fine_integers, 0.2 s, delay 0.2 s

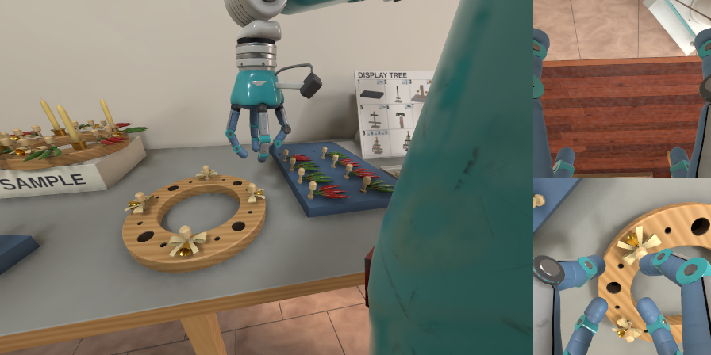R 332 -311 122, 0 0 -100, 63 77 0, 40, tips 0 -26 123, 27 0 123, 0 27 123, -26 0 123. L 304 347 339, 0 0 -100, 0 -100 0, 126, tips 0 73 123, 73 0 123, 0 -73 123, -73 0 123. Base. Head -53 29. Camera 132 -73 234, 53 -70 -48, -80 -61 0
33153,-31127,12211,-10575,-29536,14,3951,0,-2617,12286,2670,0,12342,0,2674,12347,-2625,0,12328,30351,34651,33862,31412,9,-26,12610,0,7273,12312,7281,0,12308,0,-7278,12309,-7279,0,12309,0,0,0,-9206,4985

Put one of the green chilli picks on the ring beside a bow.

33240,-35264,11982,-20327,-23824,37,3940,0,-2563,12281,2616,0,12312,0,2687,12344,-2596,0,12281,30379,34658,33846,31414,7,-16,12610,0,7273,12312,7281,0,12308,0,-7278,12309,-7279,0,12309,1,-1,4,-9201,4985
